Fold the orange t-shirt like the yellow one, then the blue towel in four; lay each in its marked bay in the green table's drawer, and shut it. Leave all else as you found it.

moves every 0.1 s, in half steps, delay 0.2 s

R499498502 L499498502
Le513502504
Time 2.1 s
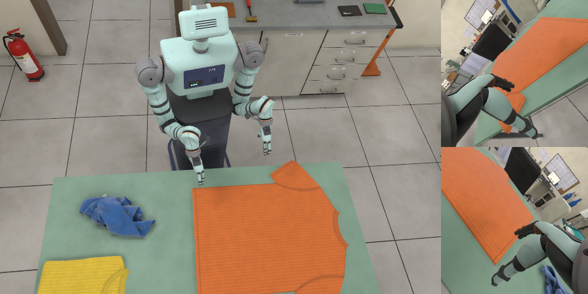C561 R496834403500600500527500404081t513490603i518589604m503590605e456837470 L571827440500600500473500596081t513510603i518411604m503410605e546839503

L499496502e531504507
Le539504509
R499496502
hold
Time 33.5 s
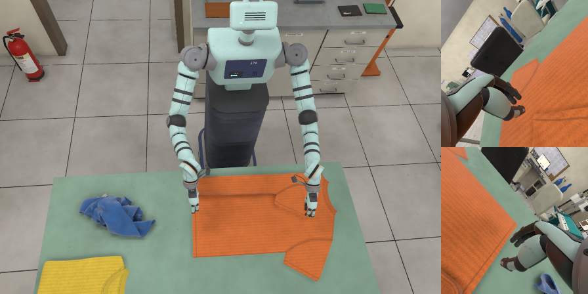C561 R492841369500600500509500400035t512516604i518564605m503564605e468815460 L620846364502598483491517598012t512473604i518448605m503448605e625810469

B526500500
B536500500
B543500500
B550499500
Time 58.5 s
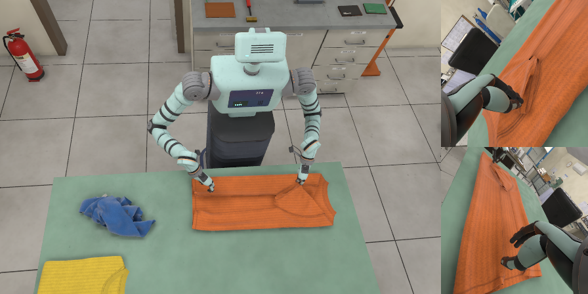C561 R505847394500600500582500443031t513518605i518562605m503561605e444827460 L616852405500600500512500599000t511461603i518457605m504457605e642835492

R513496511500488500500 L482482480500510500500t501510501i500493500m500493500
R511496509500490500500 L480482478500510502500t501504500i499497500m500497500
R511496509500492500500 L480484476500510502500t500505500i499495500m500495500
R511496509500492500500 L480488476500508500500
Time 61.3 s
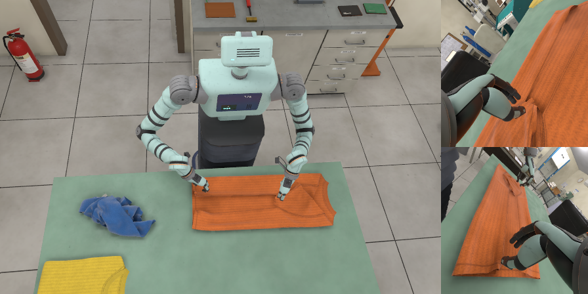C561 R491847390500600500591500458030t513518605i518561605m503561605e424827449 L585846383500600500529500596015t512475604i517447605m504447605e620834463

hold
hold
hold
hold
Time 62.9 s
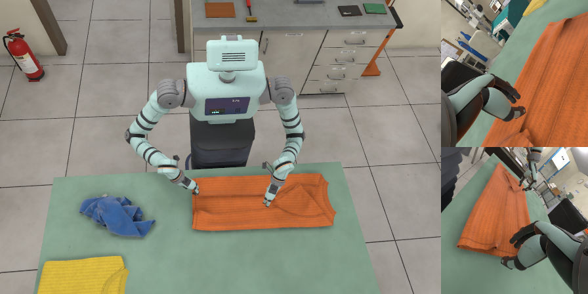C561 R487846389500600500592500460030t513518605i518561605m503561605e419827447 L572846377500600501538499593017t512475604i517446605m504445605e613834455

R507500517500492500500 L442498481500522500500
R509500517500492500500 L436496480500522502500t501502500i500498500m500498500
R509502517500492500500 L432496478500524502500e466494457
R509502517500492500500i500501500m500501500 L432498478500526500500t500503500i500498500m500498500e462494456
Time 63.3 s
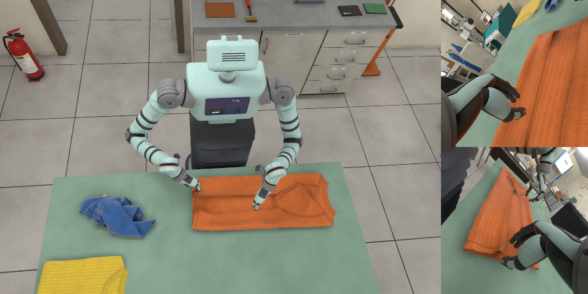C561 R489847392500600500594500465030t513518605i518561605m503561605e419827448 L559846372501600500552499586021t512477604i517444605m504444605e608832445

R509502517500492500500 L430498480498526500500
R509502515500490500500 L428498479498526502500t500503500i500497500m500497500
R509504513500490498500 L426498477500528502500i500498500
R507506513500492498500 L426498477500528502500t500502500i500497500m500497500
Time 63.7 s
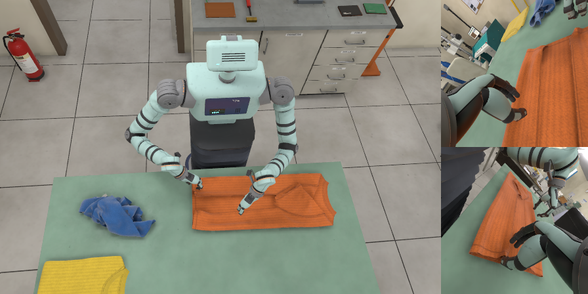C561 R490848396500600500596500472031t513518605i518561605m503561605e420827449 L544847367501600500568500574025t513480604i517442605m504442605e600830435

R507506511500492500500 L425498481498526502500e470470449
R507506509500490500500 L427500481498526500500t500502500e481458442
R507506507500490500500 L429500482500524502500e481450440
R508506505500492500500 L427502481500520502500e475448444
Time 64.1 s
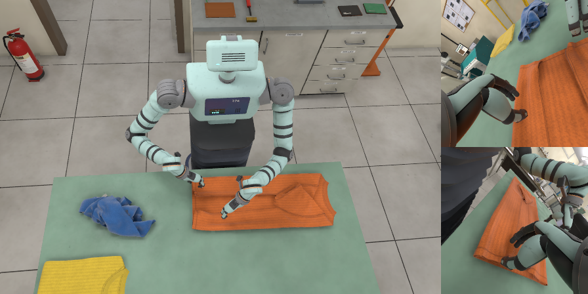C561 R492850398500600500598500478031t513518605i518562605m503561605e420828449 L526847362501600500582499558030t512482604i517439605m503439605e593823423

R506508503 L427506481498518502500e460454452
R506510503 L427508481498514502500
R506512505 L433510484500512502500
R504514504e511510509 L445514489500512502500
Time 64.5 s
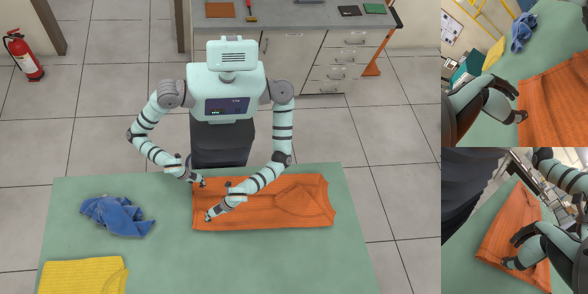C561 R493852398500600500599500483031t513518605i518562605m503561605e421829450 L510849357501600500590499544032t512483604i517438605m503439605e584813413

R504514502e511510509 L459516492498510502500
R504512502e509508507 L470518495498508502500
R504510502e508504505 L482524498500506502500
R504508500e506504505 L492526501e484494501
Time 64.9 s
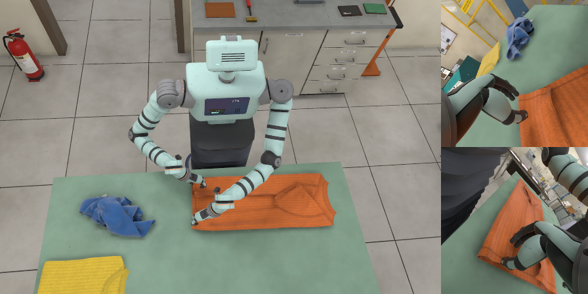C561 R494856398500600500599500483031t513518605i518562605m503561605e423831452 L498853354500600500593500536032t512483604i517438605m503439605e572810411

R502504500 L498516502498500500500e496496498
R502500502 Le500498500
hold
hold
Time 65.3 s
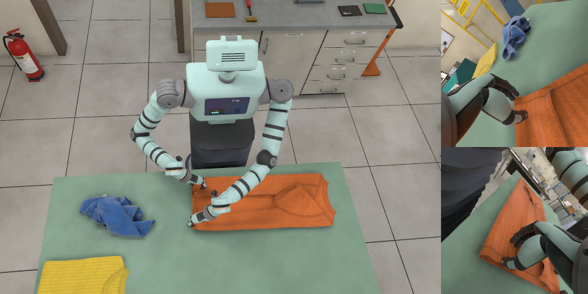C561 R494858398500600500599500483031t513518605i518562605m503561605e424831453 L496858354500600500594500535032t512483604i517438605m503439605e571809411

R506500503t500499500 L506500505
R508502503i500501500m500501500 L508502505t500501500i500499500m500499500
R510506503 L510506505
R510508503t500499500 L510508505
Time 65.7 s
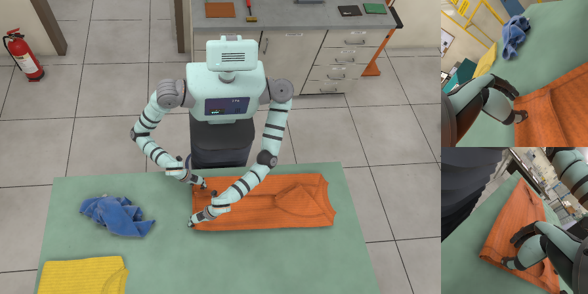C561 R495858398500600500599500483032t513517605i518562605m503561605e425831453 L497859354500600500594500535032t512483604i517438605m503439605e571809411

R506508503 L506508505
R504510502 L504508502
R502512502 L502510502
R502510502 L502510502
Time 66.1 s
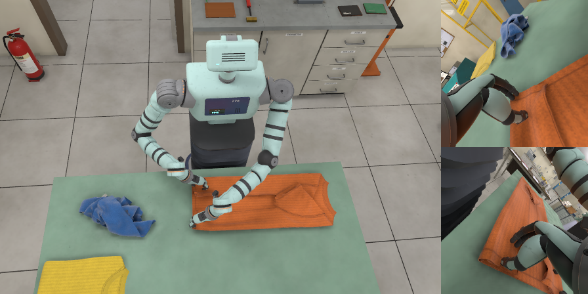C561 R496861398500600500599500483033t513516605i518562605m503562605e426832453 L498861354500600500594500535033t512484604i518438605m503438605e572811412

R502508502 L502508502
R502508502 L502508502
Lt500500501
Lm500499501
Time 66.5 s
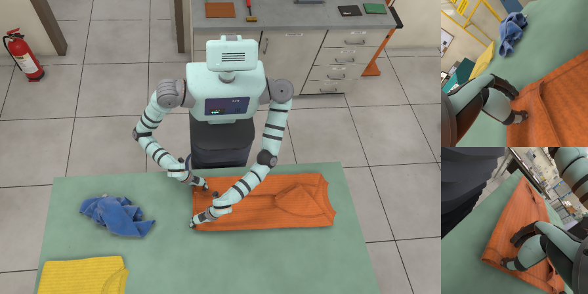C561 R496863399500600500599500483034t512516605i518562605m503562605e427833454 L498863354500600499594500535033t512484604i517438605m503438605e571811412

hold
Rt502501500m501501501
Rt501503500i500499500m501499500 Lt500499500i501502501m500501501
Rt501509499i500496500m500498500 L504506502t501492499i500503500m500502500
R502508500t502519496i500489498m500494499 Lt501483496i500509498m500505498
R504508500t504532489i499481494m500490497 L506508503t503473491i499516495m500509497
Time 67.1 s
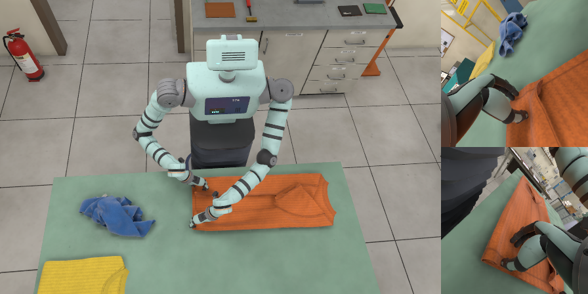C561 R496863399500600500599500483034t512516604i518562605m504562605e427833454 L498863354500600499594501535033t512483605i518438605m503438605e571811412

Rt505535484i499477491m500487496 Lt504469487i499521494m500511497
R504506502t504525488i499482493m500490497 L506504503t503476489i500517495m500509498
Rt502514494i500487496m500494499 L506502503t502485493i500513496m500507499
R502502502t502511496i500489497m500496500 L506502503t502487494i500512496
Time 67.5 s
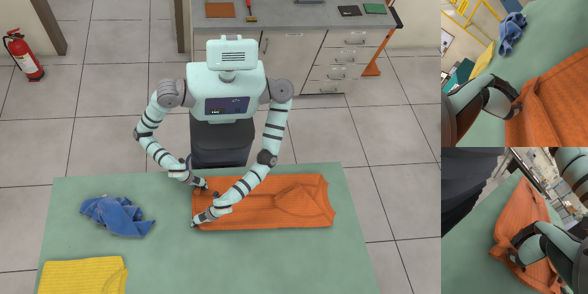C561 R497864398501600500599499483000t514539599i517550602m503552602e427833454 L498864355500600499594501535001t514462599i517450602m503448602e571811412

R504502500m500496500 L506504503t501489496i499511497m500504500
Rt501510497i500489497m500495500 L508504503t500491497i500510498
R504504502t501509497i500490497 Li500511497
R506504501 L508504503m501505499
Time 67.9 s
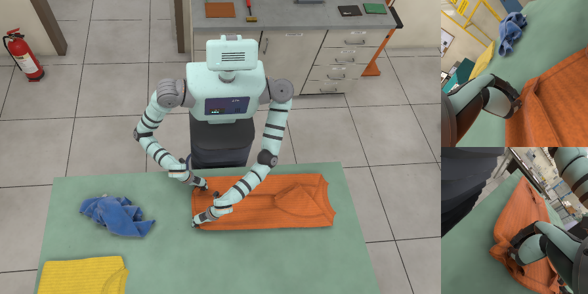C561 R497864398501600500599499483000t514538600i517549603m503550603e428833454 L499864355500600499594501535000t514462600i517449604m503450603e572812413

Rt501512495i499488496m501494498 Lt501489495i499511496
R504506502 L506506503t501487494i499512495m500506498
R504506502t502517492i499485494m500493497 L508506503t501483492i499515494m500507497
R504506500500500502500t503525486i499480490m500490496 Lt503475485i499521490m500510495
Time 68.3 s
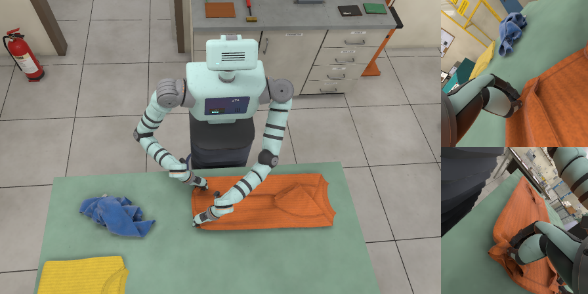C561 R498863398501600500599499483000t514537601i517549604m504549604e428833453 L499863355499600499594501535000t514462601i517450604m504451604e573812413

R506506501t504526484i499479489m500489495 L508506503t504474484i500522489m501511495
Rt504526484i499478489 Li499523489
R504506500 L506506503
Rt504526484 Lt503474483
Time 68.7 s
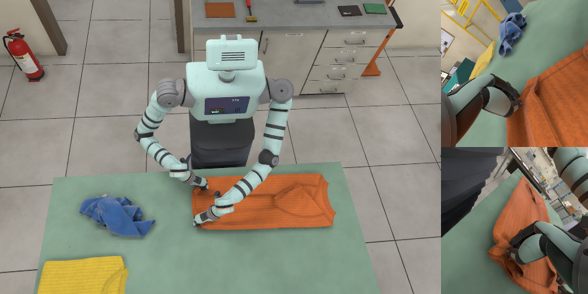C561 R499863398500600500599499483000t514538601i518548604m503548604e428834453 L500863355499600499594501535000t515461601i518450604m504451604e573812413

Rt504527483m502489495 L506506503m500511495
Ri498477488 Li498524488
Lt503473483
Rm500488494
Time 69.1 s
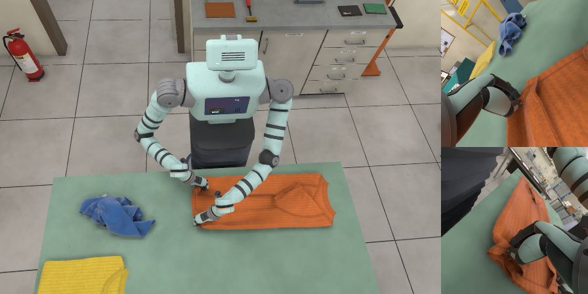C561 R499863398501600500599499483000t515538601i518548604m504548604e429834453 L500863355499600499594501535000t515462601i518450605m505452604e574812413

Lm499511494
Rt503528483 Lm499512494
hold
R502506502
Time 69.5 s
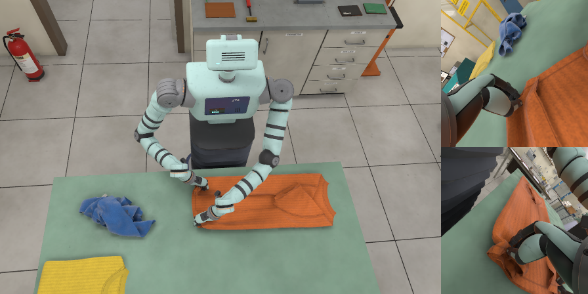C561 R499863398500600500599499483000t515538601i518548605m502546604e429834453 L500863355499600499594501535000t515461601i518450605m504452604e574812413

R502500502 L506500501
R502490502 L506490501
R504480502t503528482i498476487m502490495e501500494 L506478501
R506470505e499498490 L506468501
R505462507e495494484 L506462503
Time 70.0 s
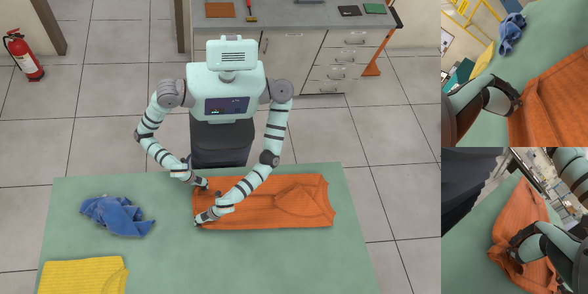C561 R499862398500600500599500483000t515539601i519548605m502543602e428834452 L501862355500600500594500535000t515462601i518450605m503453604e575812412

R505460507i498475487e494492479 L506458501
R507460507e494492475 L510458499
R512460505m501492496e496492474 L512460499
R514462505t503528482e500492474 L514462499
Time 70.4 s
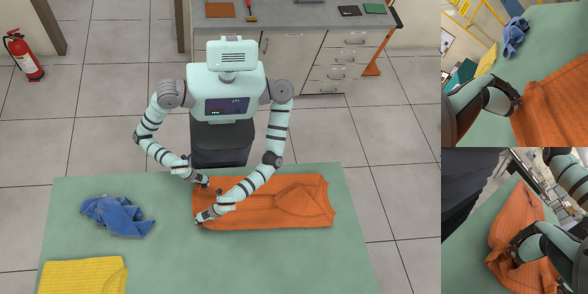C561 R500854399500600500599500483000t515539601i518548605m503543602e427832448 L502854355500600499594500535000t515462601i518450605m503453604e578810411

R513464507 L514464497
R513470509i497474486 L514470499
R511476507t503528482m502494497 L514474499
R508482505 L510482499
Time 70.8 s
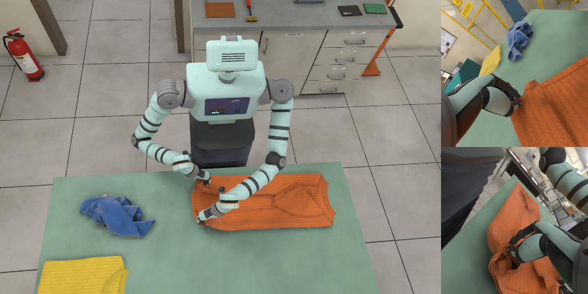C561 R502846400500600500599500483000t515540601i518549605m502540602e427830443 L505846354500600499594500535000t515462601i518450605m503453604e581808409

R504490504i497473486
Rm501493496
Rt503529481
hold
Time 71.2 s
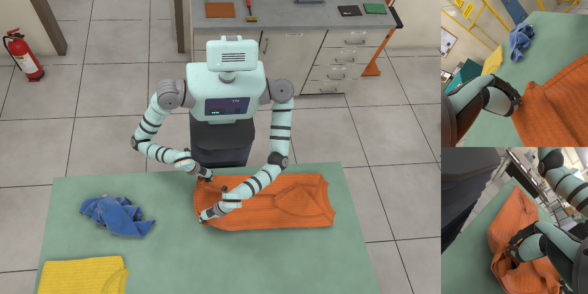C561 R504844401500600500599500483000t515540602i519549606m503541602e427830441 L506844353500600500594500535000t515462601i518450605m503453604e582807408

hold
Ri497472485
hold
R504492502 L504492502
R510480503500500502500m502493496 L510480503500500502500
R514468503500500504500 L516470503500500504500
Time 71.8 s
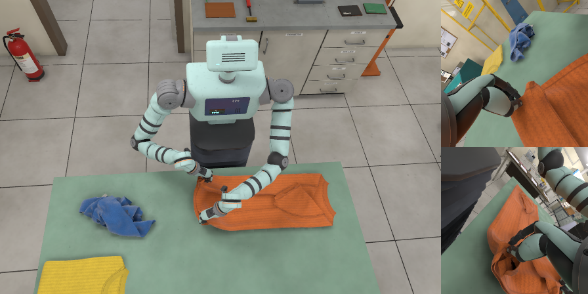C561 R504844401500600500599500483000t515540602i518549606m502540602e427829440 L506844353500600500594500535000t515462601i518450605m503453604e582807408

R520462506499500506500e510486455 L522464502499500506500
R523456508499500506500t503530480e515482445 L526458502499500506500
R528452507499500506500e518474435 L532454505499500506500
R532450507499498506500e523468428 L536454505499500506500
